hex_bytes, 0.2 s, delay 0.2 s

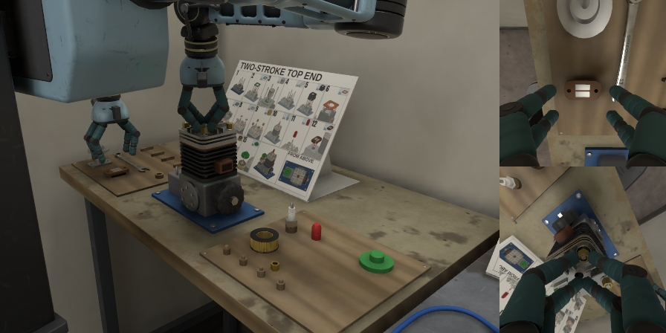R -90 218 856, -1 98 17, -99 0 -10, 7, tips 18 -11 131, 19 13 131, -19 5 130, -19 -5 130. L -341 349 1067, 0 100 0, 76 0 65, 64, tips 18 40 131, 19 -40 131, -19 -40 131, -19 40 131. Base. Camera 412, 0 34 94, 100 0 0

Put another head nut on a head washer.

7FE7F27FF80A80082EFFF8008008008008008008008008008008008008008008008008008006D1800800800800800800800800800800800800800800800
